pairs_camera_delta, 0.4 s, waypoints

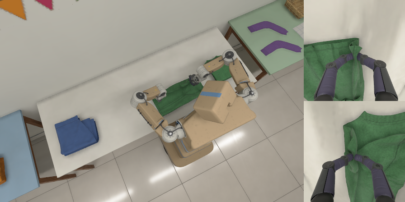R 344 -174 1590, -12 3 99, 41 91 2, 0, tips 0 -10 144, 0 6 143. L 41 -33 1567, -10 7 99, -42 -91 2, 0, tips 0 10 144, 0 -7 143. Base. Camera 1512, -2 -33 -94

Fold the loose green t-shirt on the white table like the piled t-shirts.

R: position x=+5 y=+17 z=+18 rotation rx=+2.7 ry=-1.4 rz=+0.4 thumb thumb_x=+0 thumb_y=+19 thumb_z=-10 index index_x=+0 index_y=-24 index_z=-14 | L: position x=+4 y=+10 z=+10 rotation rx=+2.6 ry=-1.2 rz=+0.4 grip=-1 thumb thumb_x=+0 thumb_y=-19 thumb_z=-10 index index_x=+0 index_y=+26 index_z=-15 | base forward=+0 left=+0 turn_left=+0.0
